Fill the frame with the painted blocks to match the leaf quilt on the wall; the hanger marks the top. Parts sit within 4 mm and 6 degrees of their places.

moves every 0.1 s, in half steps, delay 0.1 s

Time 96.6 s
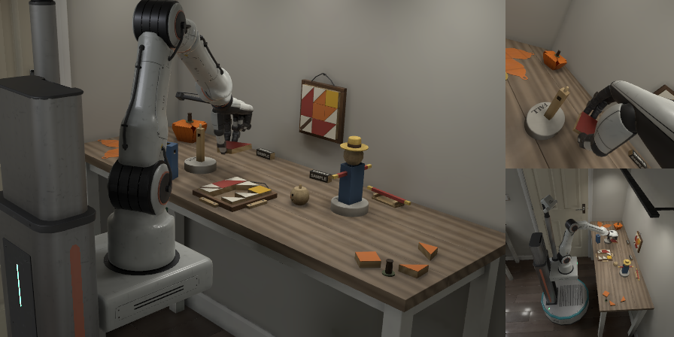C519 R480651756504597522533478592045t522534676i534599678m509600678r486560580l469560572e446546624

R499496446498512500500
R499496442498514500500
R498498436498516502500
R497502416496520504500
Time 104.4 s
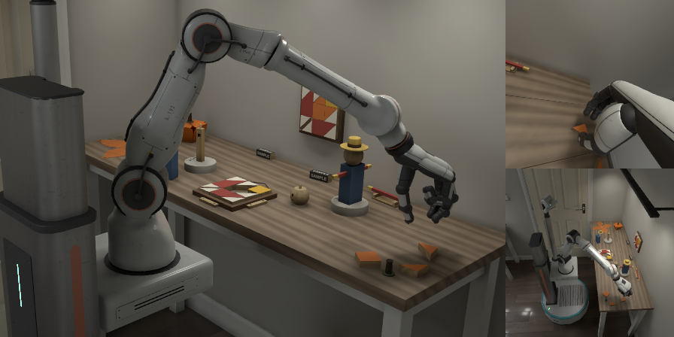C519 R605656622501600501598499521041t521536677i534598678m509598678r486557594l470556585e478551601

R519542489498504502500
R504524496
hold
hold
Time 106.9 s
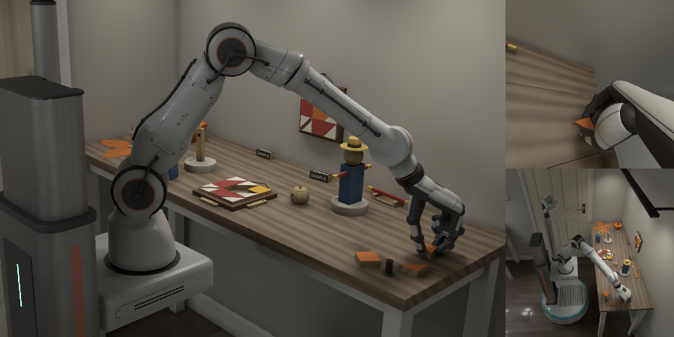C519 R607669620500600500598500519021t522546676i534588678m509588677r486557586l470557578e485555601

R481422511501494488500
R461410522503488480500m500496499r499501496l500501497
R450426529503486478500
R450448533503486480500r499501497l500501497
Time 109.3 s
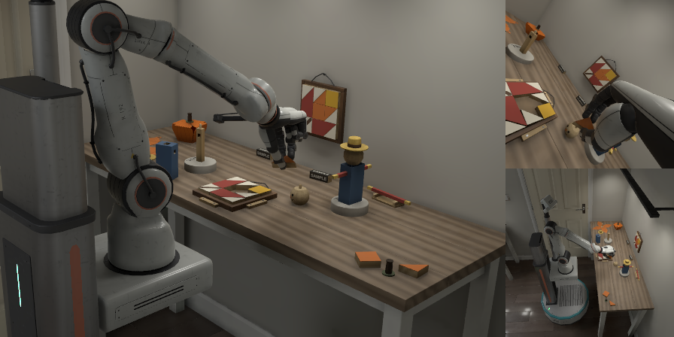C519 R515641689521595523524472593021t522546676i534588678m509588678r486560579l469559572e424543588

R410548577475466523500
R426560566475472521500
R439572554475476519500
R462568534481484515500
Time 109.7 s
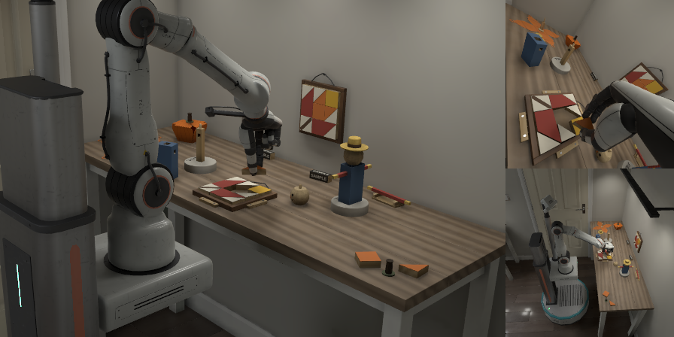C519 R498654702504600506506494600021t522546676i534588678m509588678r486560579l469559572e438541598

R481558519488492509500
R492536506496498504500
hold
hold
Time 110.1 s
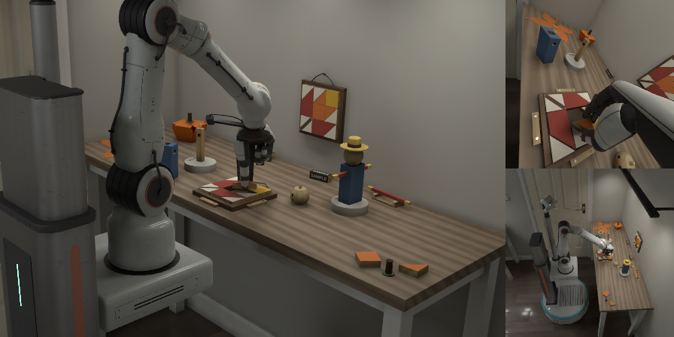C519 R494663704500600500502500600021t522546676i534588678m509588678r486560579l469559572e444542605

hold
hold
R502500498
R504500496
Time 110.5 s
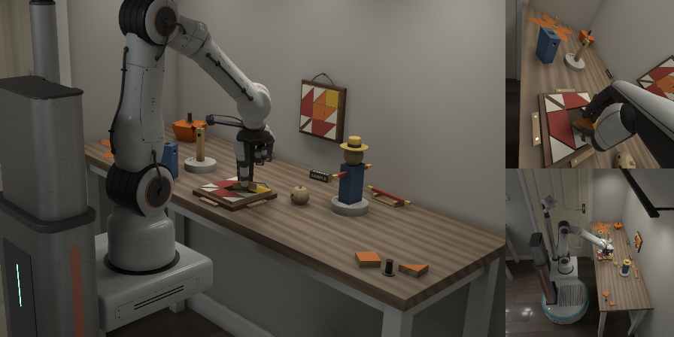C519 R495663704500600500502500600021t522546676i534588678m509588678r486560579l469559572e444542605

hold
hold
Rt499509498r499501500
R500500498
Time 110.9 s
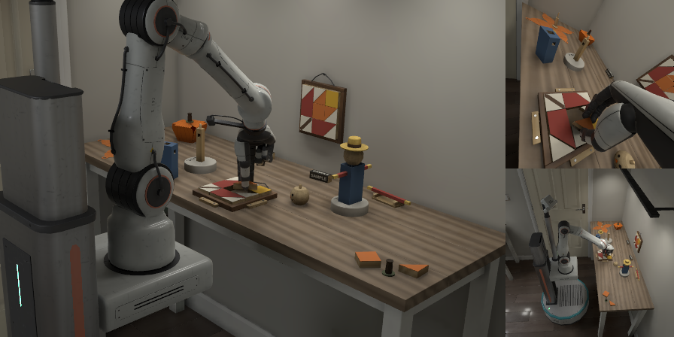C519 R495663704500600500502500600021t521546676i534588678m509588678r486560579l469559572e444542605

R498504498
R498506500
R500508500
R500510498
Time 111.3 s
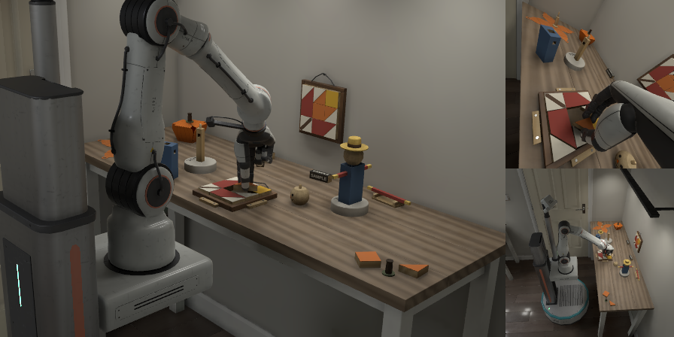C519 R495664704500600500502500600021t520545676i534588678m509588678r485561580l469559572e445542606

R500508498
R502504498t502509498
R506502496500498500500
R508500492500496500500
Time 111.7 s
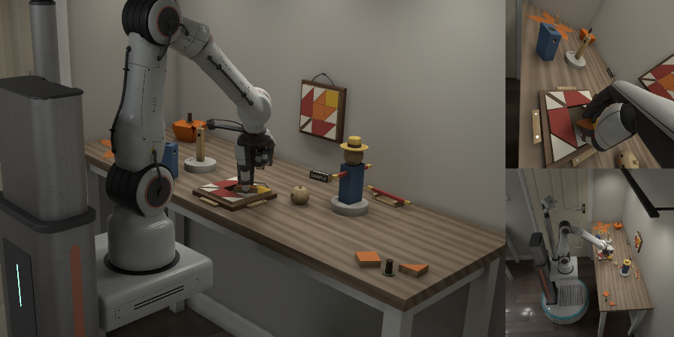C519 R495666704500600500502500600021t521545676i534588678m509588678r485561580l469559572e446542607

R508498492
R504498496
hold
hold
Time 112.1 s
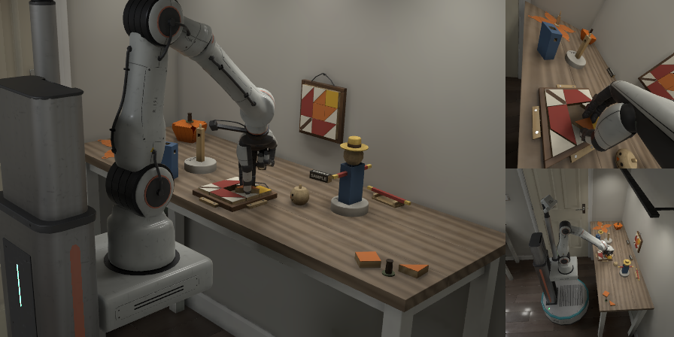C519 R496666703500600500501500600021t521545676i534588678m509588678r485561580l469559572e446542607

hold
Rt500505499i500497499m500498499
Rt500501500i500499500m500499500
Rt500499500i500501500m500501500
Rt500499500i500502500m500502500
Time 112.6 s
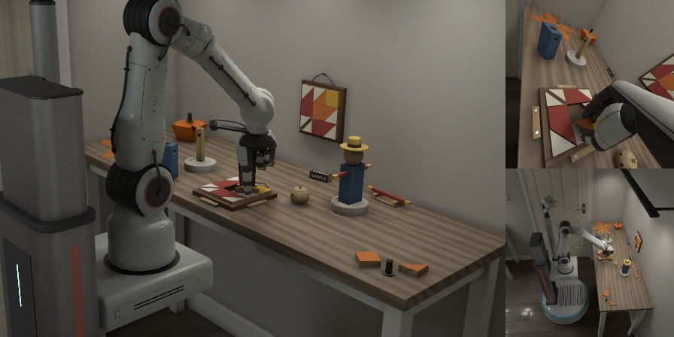C519 R496666703500600500501500600024t521544677i534589678m509589678r485561580l469559572e446542607

Rt500498500i500503500m500503500
Rt500498500i500503500m500503500
Rt500497500i500503500m500503500
Rr500499502l500499502
Rt500498500r500499505l501497508
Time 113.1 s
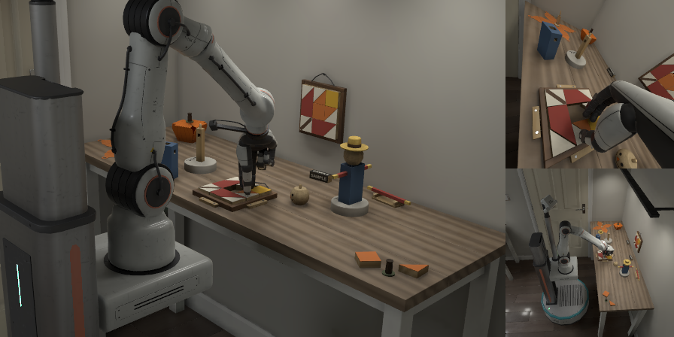C519 R496666703500600500501500600030t521541677i534592678m509593678r485561580l469559572e446542607

Rr501498505l500498505
Rr501498509l501497505
Rr500499505l502498504
Rr499500505l502498504
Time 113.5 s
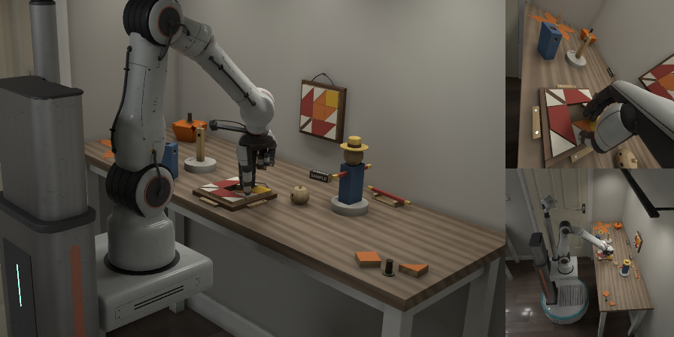C519 R496666703500600500501500600032t521540677i534593678m509593678r486558588l469556579e446542607

Rr499500503
Rr500500503l500500502
R500488498t500495500i500505500m500505500l500500502
R502466496502502500500r500499502l500501502
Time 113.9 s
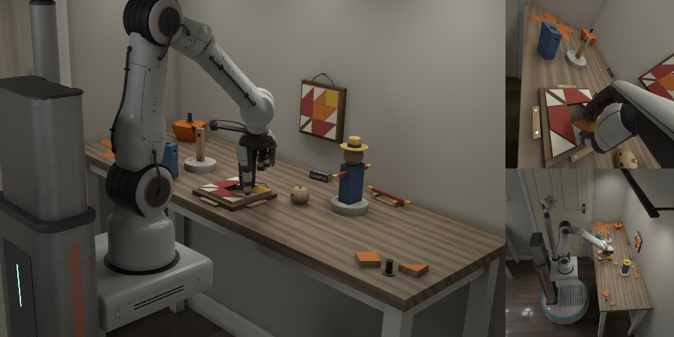C519 R496666703500600500501500600032t521540677i534593678m509593678r486558592l470554583e446542606

R513450483504512498500
R532448460508530496500m500501500
R547456439510544495500
R556466429510554495500
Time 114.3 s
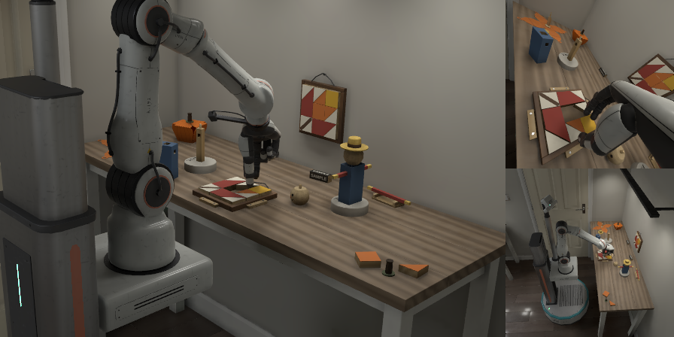C519 R501656698502600505516495599041t521535677i534598678m509598678r486557594l470555584e436541596

R560476427510558495500
R560484427508558496500
R556488433506552496500
R549492443504544496500
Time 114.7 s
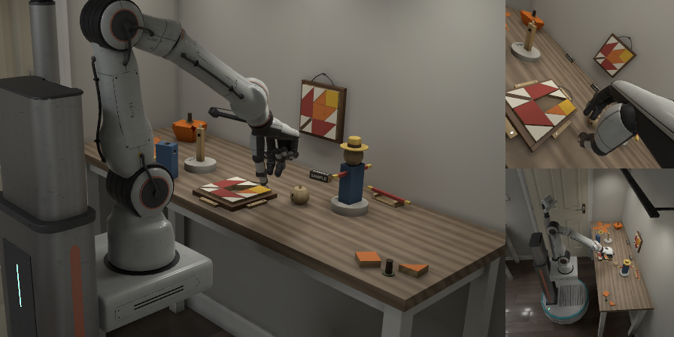C519 R514651683507599511555487583041t521535677i534598678m509598678r486557594l470555584e425543587

R541496452502538498500
R538496458502534498500
R534498460500530498500
R532498462500528498500
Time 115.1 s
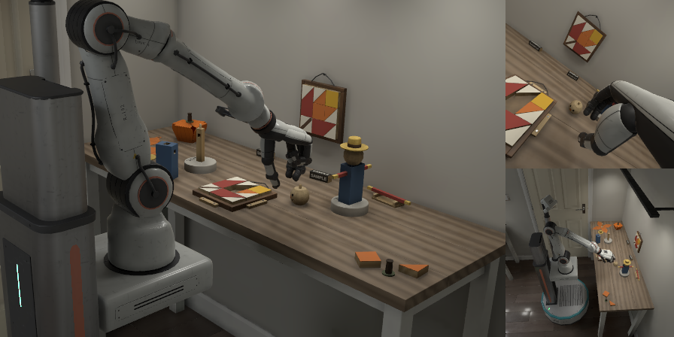C519 R522649673511599512576484563041t521535677i534598678m509598678r486557594l470555584e421544585

R532498464502526498500
R532498462502526498500
R534498460500528500500
R534496460502532500500
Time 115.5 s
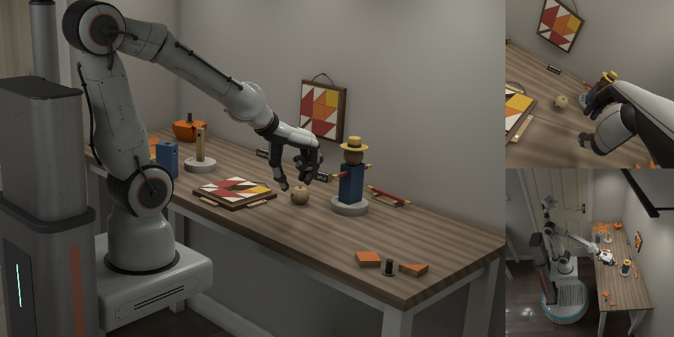C519 R529649665513598512587483547041t521535677i534598678m509598678r486557594l470555584e420544585

R540496456502536500500
R547496445502542500500
R555498437502550500500
R560498430504556500500
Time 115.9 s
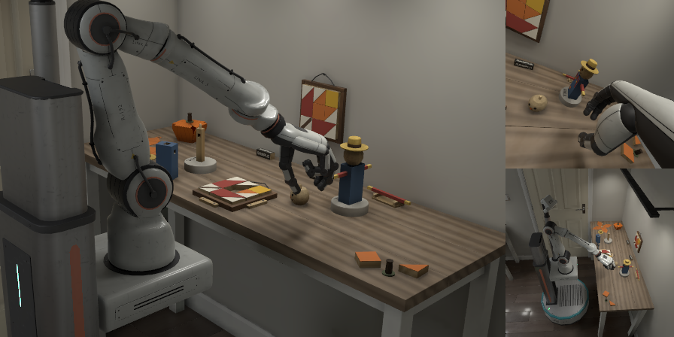C519 R538649655515598511597483519041t521535677i534598678m509598678r486557594l470555584e422544588

R566498424504560502500
R570500424502562502500
R568502424502562504500
R570504422502564504500
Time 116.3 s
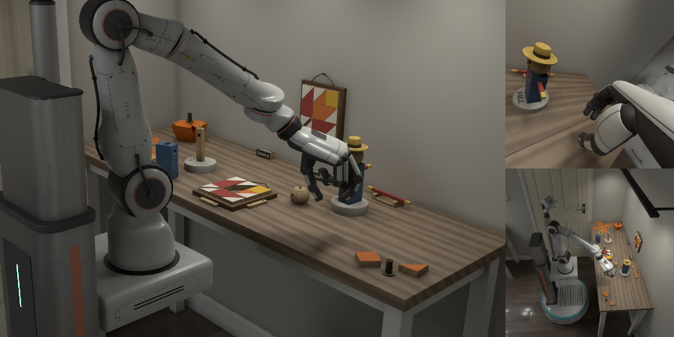C519 R552649639517598508596486474042t521535677i534598678m509598678r486557594l470555584e431542595

R568506424502562504500
R568508426500562506500
R568510424500562506500
R568512424500560508500
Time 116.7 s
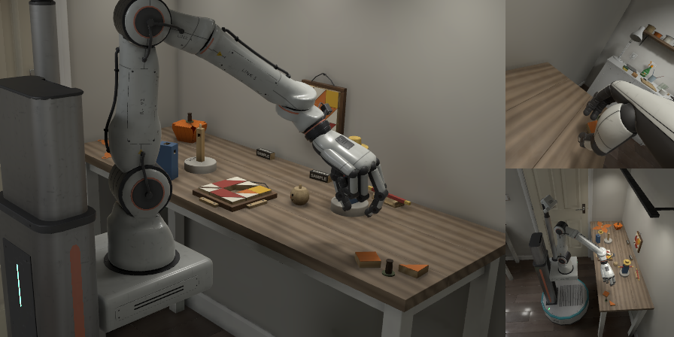C519 R567650623514599504575492434042t521535677i534598678m509598678r486557594l470555584e449542602

R570514422502562508500
R568518424501562510500
R566522426501562510500
R562528432499556510500
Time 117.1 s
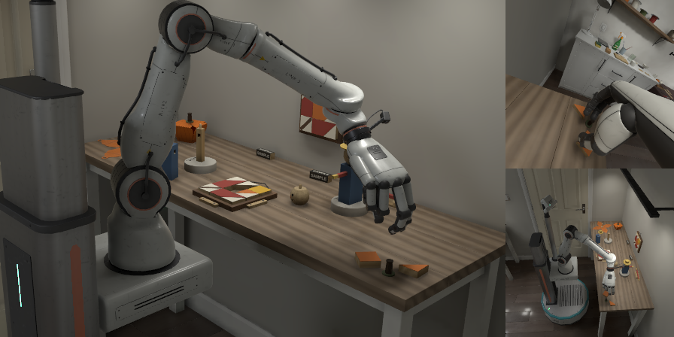C519 R581653606508600502538499407042t521535677i534598678m509598678r486557594l470555584e472549607

R557532439499550510500
R540536456499536510500
R522536471500522506500
R509522485500510502500
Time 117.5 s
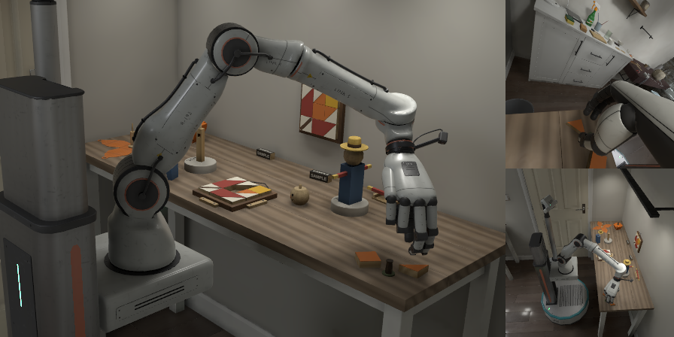C519 R592660595500600501506501400042t521535677i534598678m509598678r486557594l470555584e491559608

hold
hold
hold
hold
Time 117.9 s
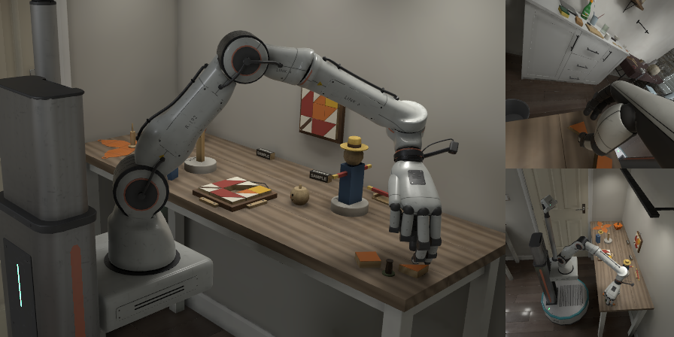C519 R593662594500600501503501400042t521535677i534598678m509598678r486557594l470555584e492560608

hold
hold
R496498500
hold
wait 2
